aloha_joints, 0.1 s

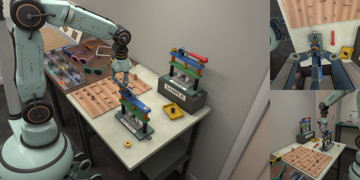R joints 12 -5 115 2 60 24, 346 -74 206, 0 -1 -100, 79 -61 0, 6, tips 0 -11 147, 10 6 147, -10 5 147. Torso joints 192. Base. Camera -127 -754 813, 50 61 -61, 78 -63 0
[0.211, -0.086, 2.000, 0.037, 1.048, 0.426, 0.04, 0.000, -0.011, 0.147, 0.010, 0.006, 0.147, -0.010, 0.005, 0.147, 0.192, 0.000, 0.000, 0.000]

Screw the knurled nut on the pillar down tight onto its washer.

[0.211, -0.089, 2.004, 0.037, 1.043, -0.092, 0.04, 0.000, -0.011, 0.147, 0.009, 0.006, 0.147, -0.010, 0.005, 0.147, 0.192, 0.000, 0.000, 0.000]
